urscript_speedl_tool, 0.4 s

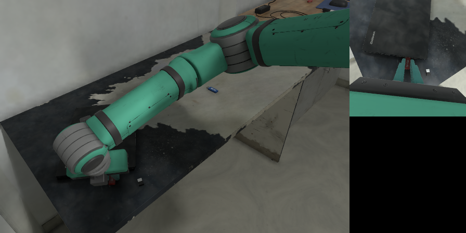R -200 569 458, -6 88 47, 99 0 12, 17. Camera 1329, -3 62 78, 100 4 0

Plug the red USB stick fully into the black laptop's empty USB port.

speedl(in_tool([0.001, -0.001, -0.005, -0.01, 0.01, -0.01]), a=5)
rq_move(192)
